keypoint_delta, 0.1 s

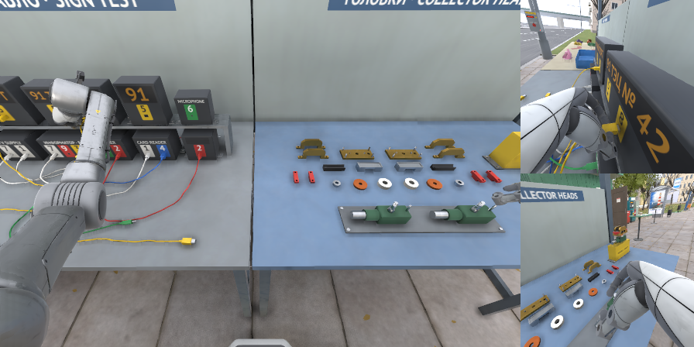R 558 389 315, -27 77 58, 91 0 42, 15, tips 16 29 122, 18 73 124, 7 47 80, -11 43 71. L -635 429 688, -3 78 62, 99 -4 10, 4, tips 17 -36 122, 20 -63 123, 7 -49 68, -11 -46 60. Base. Head 0 46. Camera 1435, 0 72 69, 100 0 0

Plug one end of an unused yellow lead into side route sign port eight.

R500500501504500501496500497t500500500i500500500m500500500r500500500 L502502513496499499505499500t502468484i505529479m500500500r500500500 B500500500
